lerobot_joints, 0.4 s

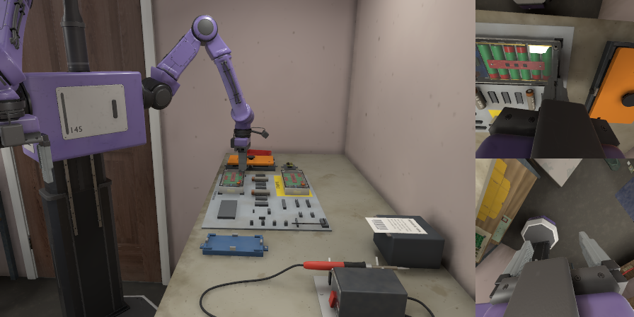R joints 169 -16 -13 121 40 -63 -8, 415 -280 229, 0 0 -100, 0 -100 0, 94. L joints 167 34 -51 127 -24 -24 -171, 254 510 49, 0 0 -100, -54 84 0, 5. Torso joints 749. Base. Camera 1125 -410 439, -67 69 -27, 72 70 -1
{"right_j1.pos": 169.2, "right_j2.pos": -16.3, "right_j3.pos": -13.4, "right_j4.pos": 121.4, "right_j5.pos": 39.8, "right_j6.pos": -62.8, "right_j7.pos": -7.7, "right_grip.pos": 100, "left_j1.pos": 167.4, "left_j2.pos": 34.1, "left_j3.pos": -50.8, "left_j4.pos": 127.1, "left_j5.pos": -23.9, "left_j6.pos": -24.0, "left_j7.pos": -170.7, "left_grip.pos": 6, "t1.pos": 749.2, "forward.pos": 0.0, "left.pos": 0.0, "turn_left.pos": 0.0}

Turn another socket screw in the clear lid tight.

{"right_j1.pos": 169.3, "right_j2.pos": -16.4, "right_j3.pos": -13.3, "right_j4.pos": 121.5, "right_j5.pos": 39.8, "right_j6.pos": -62.8, "right_j7.pos": -7.7, "right_grip.pos": 100, "left_j1.pos": 169.1, "left_j2.pos": 35.2, "left_j3.pos": -51.3, "left_j4.pos": 127.1, "left_j5.pos": -27.9, "left_j6.pos": -24.8, "left_j7.pos": -173.6, "left_grip.pos": 22, "t1.pos": 749.2, "forward.pos": 0.0, "left.pos": 0.0, "turn_left.pos": 0.0}
